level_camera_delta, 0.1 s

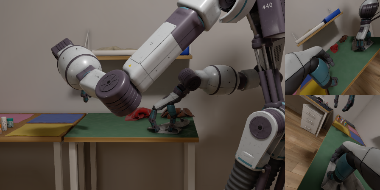R 90 420 1857, 0 100 1, -98 0 19, 38, tips 21 29 153, 30 87 155, 6 87 154. L -235 255 1784, 6 98 17, -36 18 -92, 44, tips 21 -26 153, 30 -91 155, 6 -90 154. Base. Camera 1202, 0 14 99, 100 1 0

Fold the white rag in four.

R500503500t500500500i500500500m500500500 L500500500500500500499t500500500i500500500m500501500 B500500500
